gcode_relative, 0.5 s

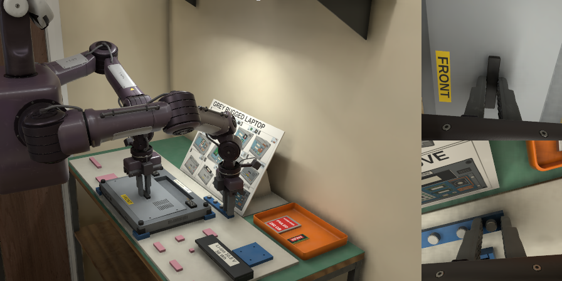R 606 -104 813, 0 0 -100, -10 -100 0, 23. L 390 68 845, 3 2 -100, 100 7 3, 13. Base. Camera -70 -1274 1564, 43 83 -36, 89 -46 1

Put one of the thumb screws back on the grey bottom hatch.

T2 G91 G1 X0.6 Y0.9 Z-5.1 A-0.7 B1.2 C0.2 S0.0
